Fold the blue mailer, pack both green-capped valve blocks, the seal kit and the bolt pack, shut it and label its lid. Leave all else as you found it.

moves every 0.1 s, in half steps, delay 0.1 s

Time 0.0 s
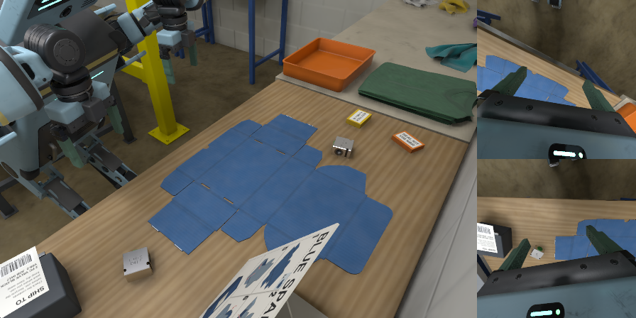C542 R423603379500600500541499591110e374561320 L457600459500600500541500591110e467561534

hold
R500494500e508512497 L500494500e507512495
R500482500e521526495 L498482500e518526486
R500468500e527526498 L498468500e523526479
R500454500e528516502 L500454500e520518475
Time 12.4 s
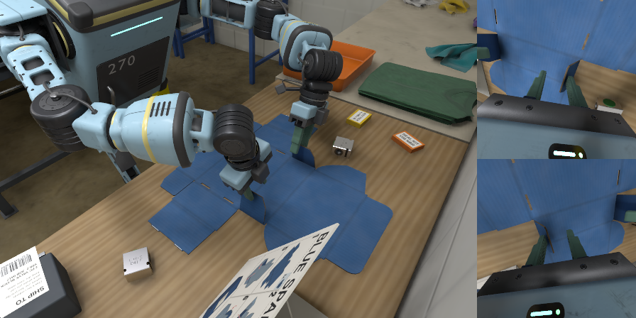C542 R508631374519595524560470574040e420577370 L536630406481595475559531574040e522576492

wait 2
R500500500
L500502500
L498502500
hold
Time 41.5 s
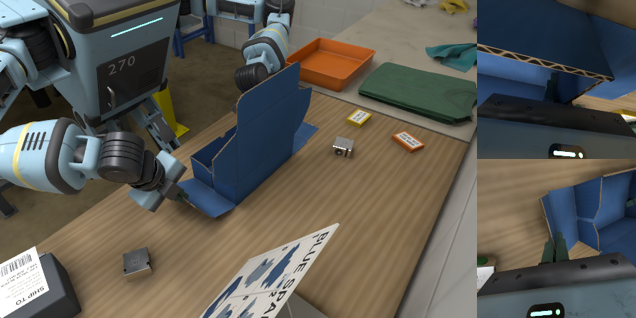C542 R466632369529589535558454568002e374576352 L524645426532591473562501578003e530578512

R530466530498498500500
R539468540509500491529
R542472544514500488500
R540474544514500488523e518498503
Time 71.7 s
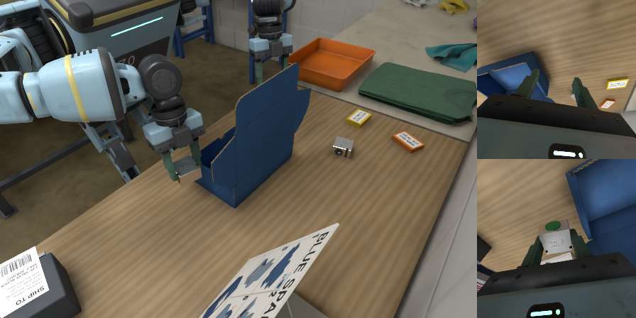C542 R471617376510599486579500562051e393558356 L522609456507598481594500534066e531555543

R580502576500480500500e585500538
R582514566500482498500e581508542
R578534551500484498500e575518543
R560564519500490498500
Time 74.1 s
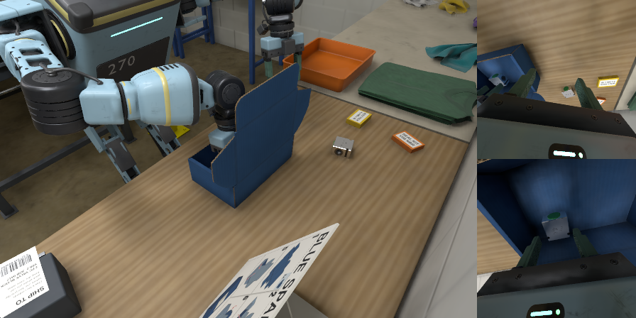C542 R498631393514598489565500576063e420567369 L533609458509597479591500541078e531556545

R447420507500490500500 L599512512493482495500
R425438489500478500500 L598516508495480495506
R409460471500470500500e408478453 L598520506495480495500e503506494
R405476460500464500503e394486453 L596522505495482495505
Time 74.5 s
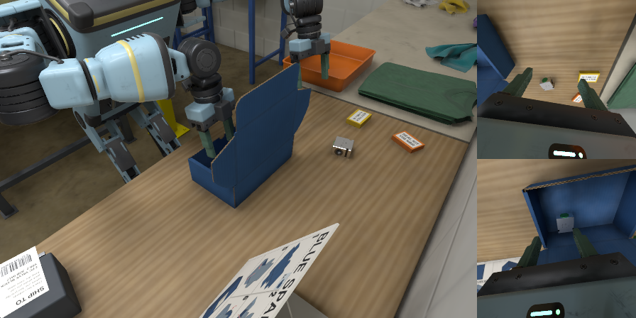C542 R485615393515598490556500583063e411558363 L554612460515596476585500553090e531559549

R403484456500462500500e387498458 L598522508495482493500
R403486456500462498500e385502468 L596522507495482493506
R403486456500462498500 L598522506495482495500
R409486459500466500500 L594522505495482495504
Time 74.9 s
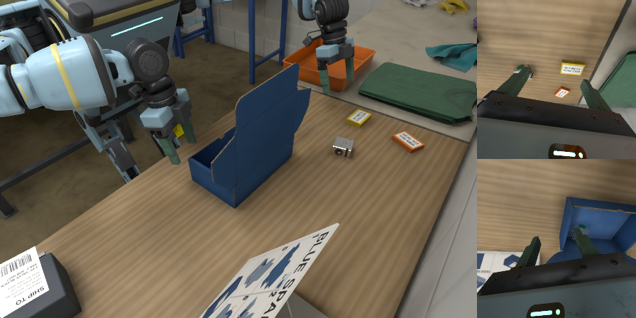C542 R464611384520598494531500595066e387557355 L576617462522594475577499564101e532561546

R445490476500478500500 L584518504495482495500
R481498491 L572516506495486495500
R500502500 L544512502496492497500
L516506500
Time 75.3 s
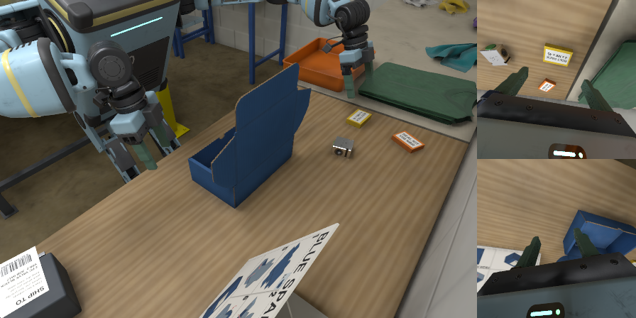C542 R455610379521598496518500598066e371558353 L593621463527593475569500572105e533565540

L500498498
hold
hold
hold
hold
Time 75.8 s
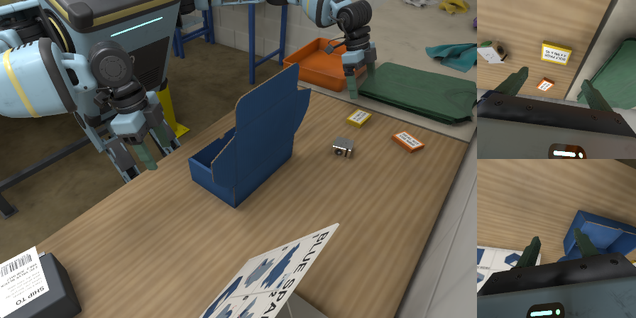C542 R455610379521598496519500598066e371558353 L593621463527593474569500573105e533565539

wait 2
L506530485509500507500
L514560472516500516500
L510584473514500514500
R502500498 L506592487
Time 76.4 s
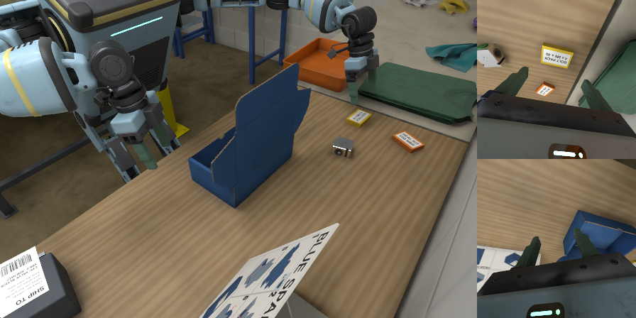C542 R455610379521598496519500598066e371558353 L594625461523595478569500573105e533568529

L502582498
L500560502500500500500
L500532500
hold
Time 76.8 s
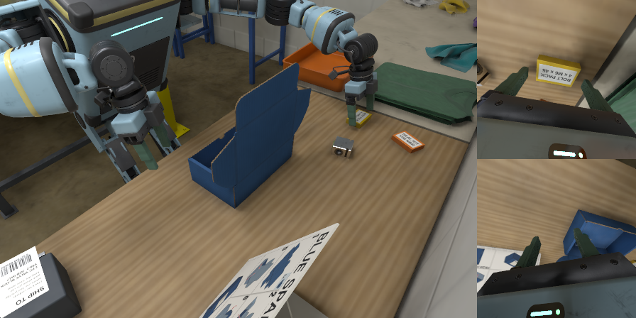C542 R455610379521598496519500598066e371558353 L595644459519597483568500573105e532576522

hold
L500500500500500500493
hold
L500500500500500500493
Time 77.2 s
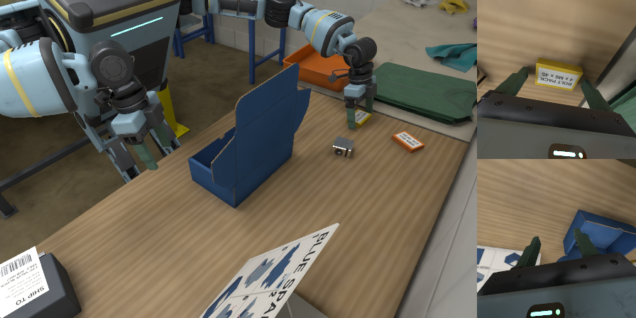C542 R455610379521598496519500598066e371558353 L596645458519597483568500573098e532577521

hold
L500500500500500500493
hold
L500500500500500500493
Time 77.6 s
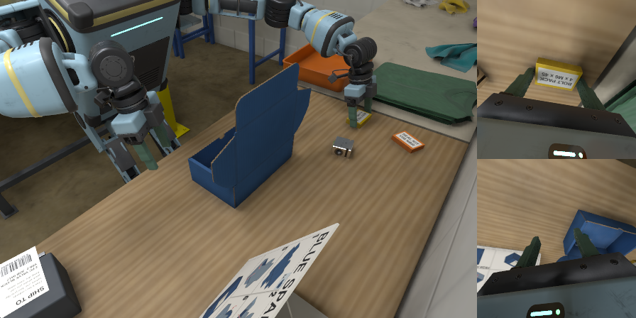C542 R455610379521598496519500598066e371558353 L596645458519597483568500573084e532577521

hold
L500500500500500500493
hold
hold
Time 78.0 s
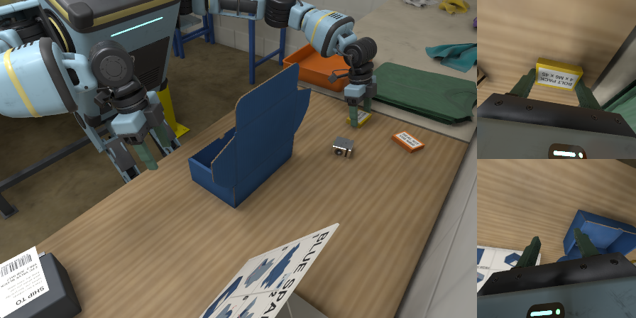C542 R455610379521598496519500598066e371558353 L596645458519597483568500573075e532577521

L500500500500500500493
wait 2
L500456500
L498412502
L498390502
L492398503
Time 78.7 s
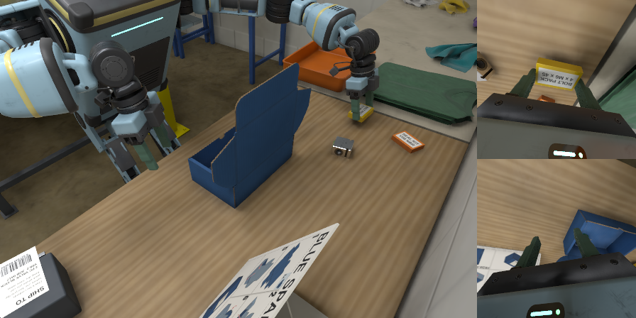C542 R455610379521598496519500598066e371558353 L595636458519597482568500573074e532572523

L468414500e501452533
L439434502502498502500e502456545
L413466502e498468556
L399488502
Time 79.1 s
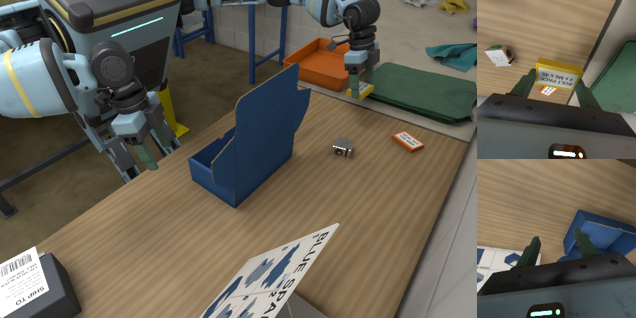C542 R455610379521598496519500598066e371558353 L588617459519597483568499573074e533562531

L393500501501498504500
L393502501
L393502499
L393502499501500504500
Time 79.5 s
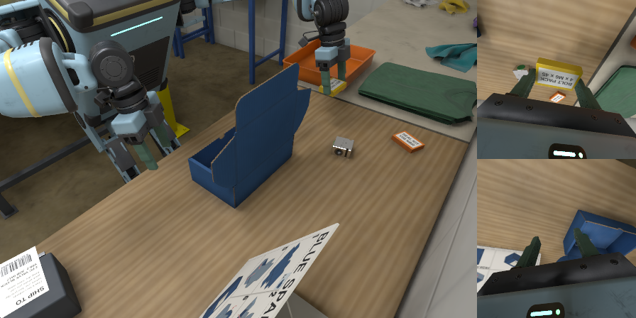C542 R455610379521598496519500598066e371558353 L569616459518597484567500574074e532559541

L394500493501498504500
L398500480501498504500
L409502457e503486452
L421502432504500503500
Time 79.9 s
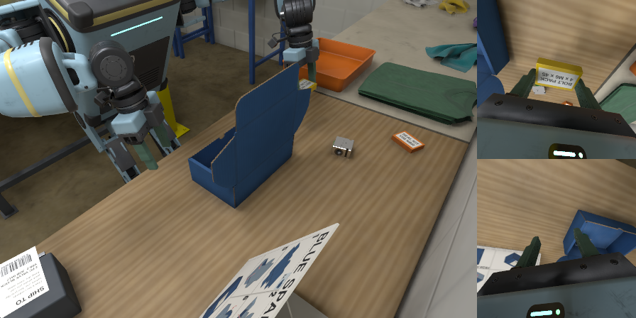C542 R455610379521598496519500598066e371558353 L547616458517597485566500575074e532559543

L431500420504498503500
L437500414
L439500415500500502500
L439500415500500502500e483492407
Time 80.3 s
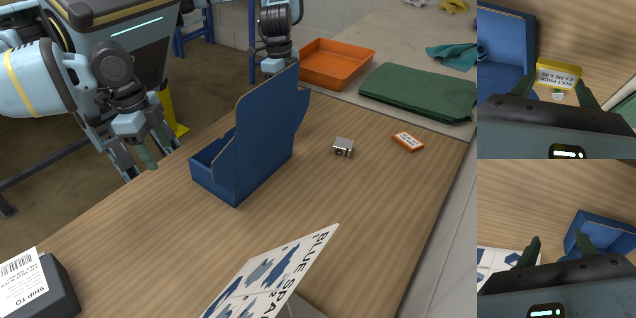C542 R455610379521598496519500598066e371558353 L529616442515598488566499576074e532556525

L438500412500498502500
L439504415502498502500
L446524424
L456548437500500502500
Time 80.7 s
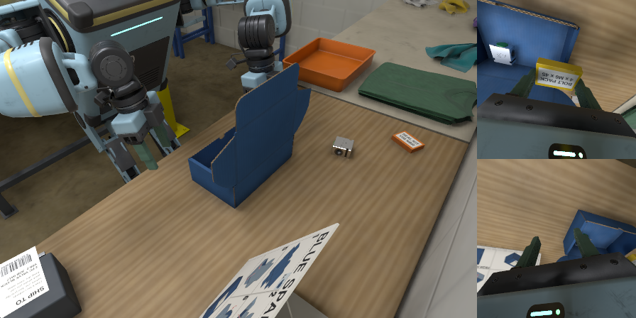C542 R455610379521598496519500598066e371558353 L515616423514598489565500576074e527556504

L475576464
L490594486
L500590500
R500500500 L500574502
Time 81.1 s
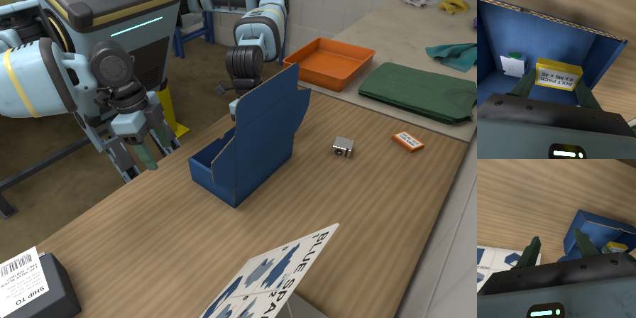C542 R455610379521598496519500598066e371558353 L509631414513599489565500576074e523564493

L500554502
L500538502500500500512
L502518500
L500504500
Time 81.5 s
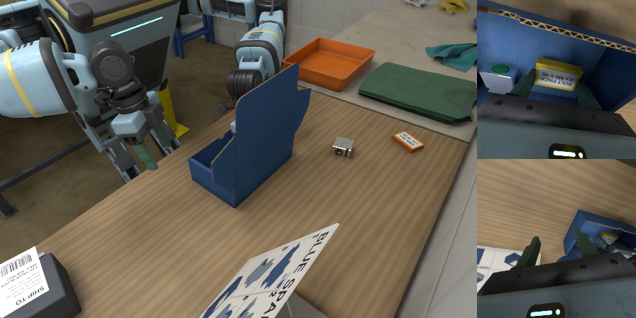C542 R455610379521598496519500598066e371558353 L509644415513599489565500576074e522571493

hold
hold
hold
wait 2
L500456500e502470500
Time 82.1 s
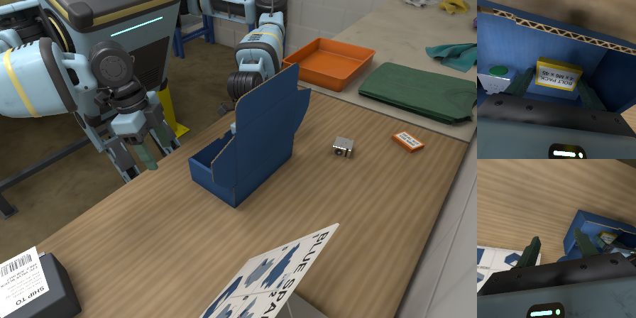C542 R455610379521598496519500598066e371558353 L509644415513599489565500576086e522571493

L502410500e505442509
L502388500
L501396508
L511420536
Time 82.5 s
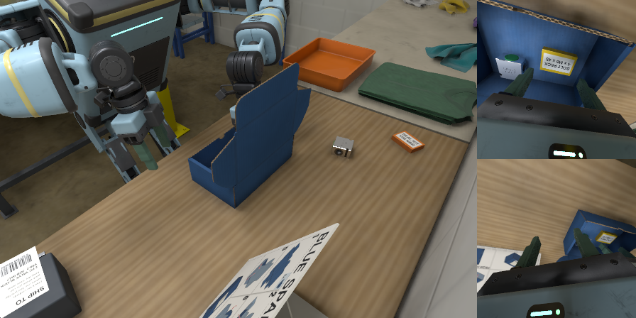C542 R455610379521598496519500598066e371558353 L509629415513598488565500576086e523562494

L521444568500500500497
L528472591
L528490601
L530500603
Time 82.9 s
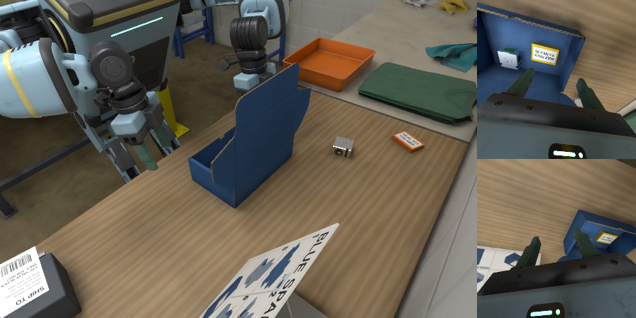C542 R455610379521598496519500598066e371558353 L513616427513598488565500576083e528555507

L530502603
L530502605e512498605
L530500605502500500497
L530500603
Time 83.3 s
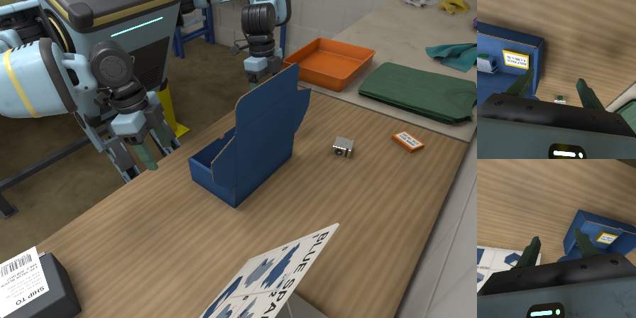C542 R455610379521598496519500598066e371558353 L519616449513598488565500576083e532556530

L527502597
L516500561
L505500521
hold
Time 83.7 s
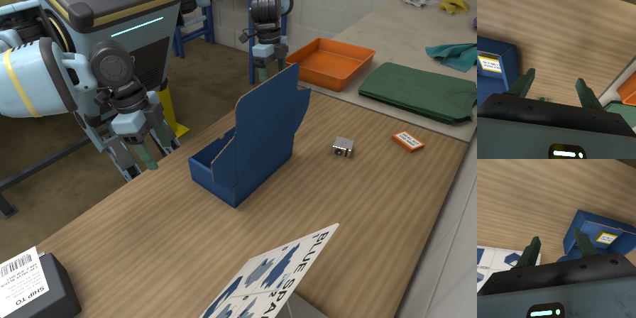C542 R455610379521598496519500598066e371558353 L525616468513598488565500576080e530558550

hold
hold
hold
B502502500
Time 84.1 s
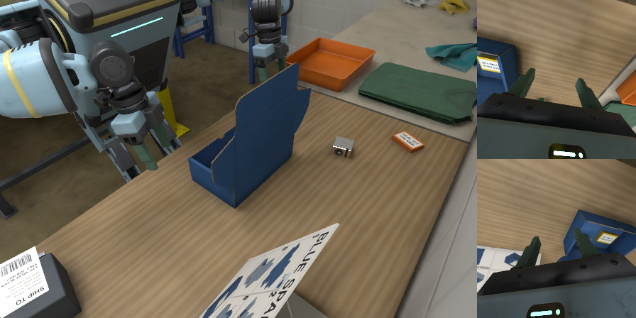C542 R455610379521598496519500598066e371558353 L525616468513598489565500576080e530558550

B507508500
B514517500
B520525500
R506500503500500502500 B523529500
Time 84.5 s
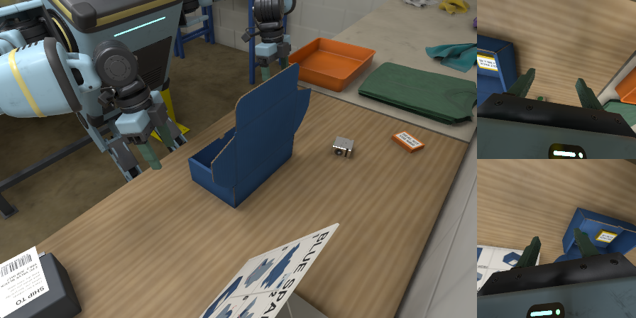C542 R457610379521598496519500598066e376558353 L527616469514598489565500576080e535558551

R504500501 B523529500
B521526500
B517520500
B510511500
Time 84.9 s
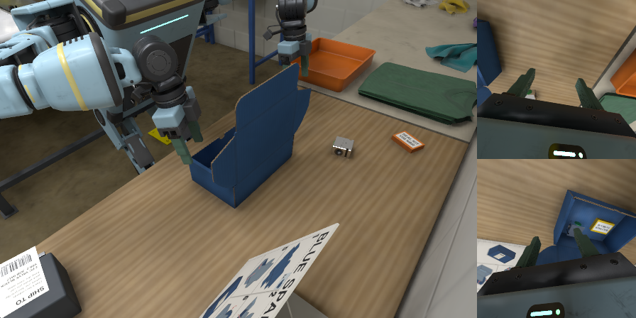C542 R475610383520598496519500598066e391558357 L544616473513598489565500576080e550558554

R496500499
hold
hold
hold
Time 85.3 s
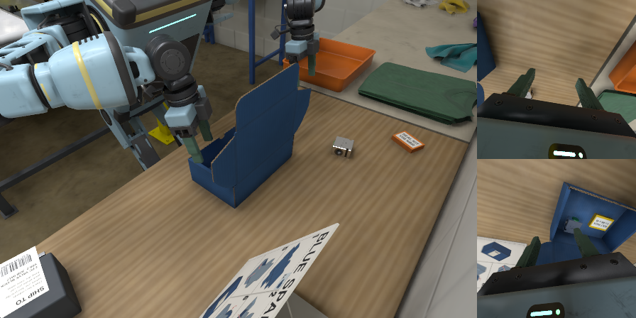C542 R478610384520598496519500598066e395558357 L548616473513598489565500576080e554558555

hold
hold
hold
R455500492 L517504462502494502500
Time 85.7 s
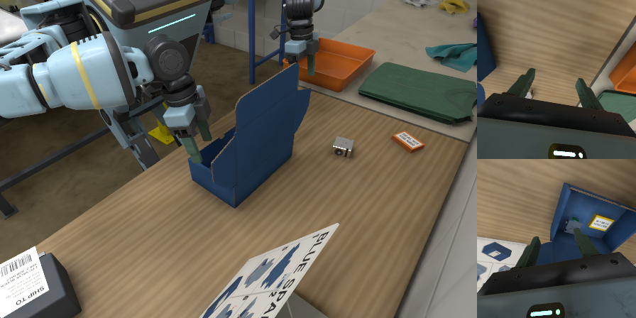C542 R478610384520598496519500598066e395558357 L548616473513598489565500576080e554558555

R411502485 L539508423505488507500
R390502478 L546510403507486509500
R398502482 L544508403505486507500
R437500491 L546510405503486506500e496502398
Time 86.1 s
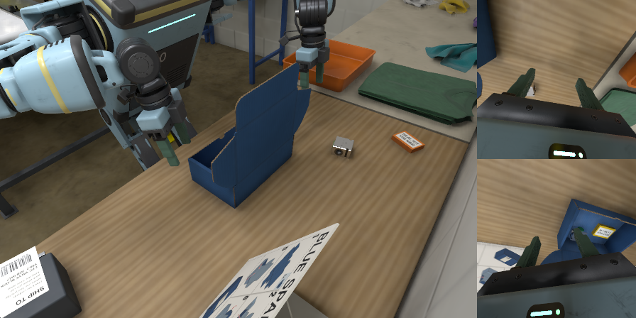C542 R466610382521598496519500598066e378560358 L553617463510599492561500580080e555558541

L548510406505486507500
L549510408505484507500
R502502498 L545512409505486507500
L542508417503488506500
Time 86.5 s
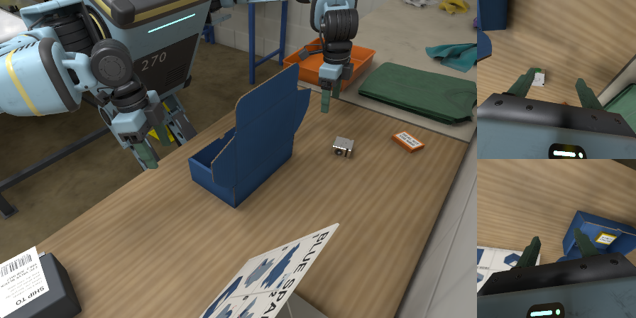C542 R455610380520598496519500598066e369562360 L564619440504600497550500586080e553560518

L534506428503488505500
L523504455502492502500
L509504481
hold
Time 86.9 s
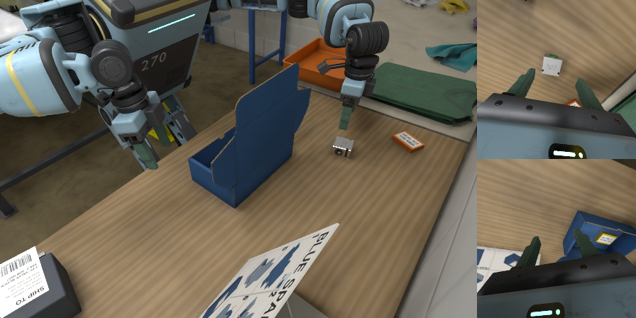C542 R455610380520598496519500598066e369562360 L571621425500600500544500590080e546563498

hold
hold
hold
R498500500
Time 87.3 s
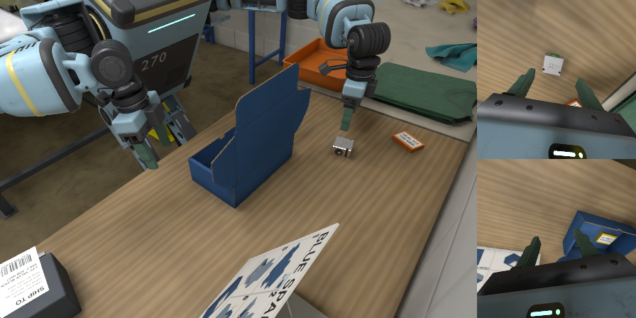C542 R455610380520598496519500598066e369562360 L571621425500600500543500590080e545563497

hold
R498500498
hold
hold
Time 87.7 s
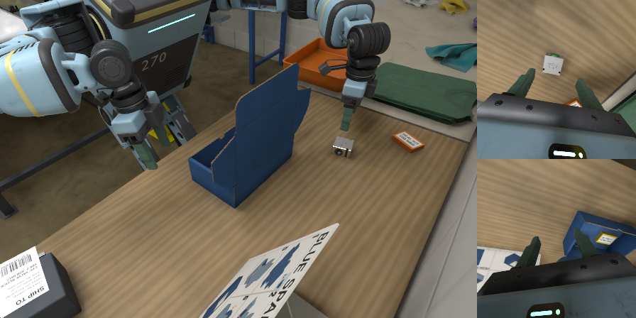C542 R455610379520598496519500598066e369562360 L571621425500600500543500590080e545563497

hold
L501536494503498508503
L502572486508496515500
L500590488506498513500
R500500500 L499580494
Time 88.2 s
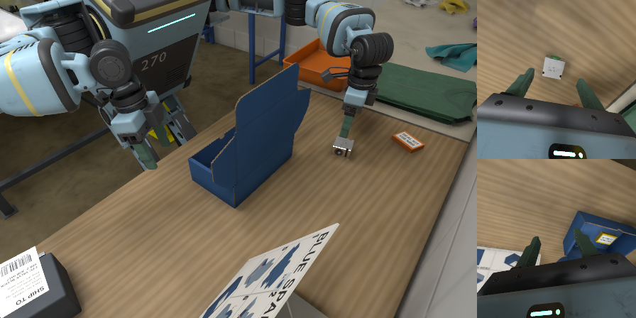C542 R454610380520598496519500598066e369562360 L571628424494600503542500591083e542569491

L500564500
L500546502
L500526500
hold
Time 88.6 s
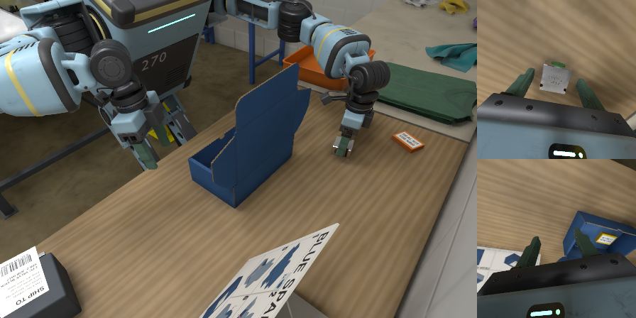C542 R455610380520598496519500598066e369562360 L571641423492600503542501591083e539577488

hold
L500500500500500500493
hold
L500500500500500500493
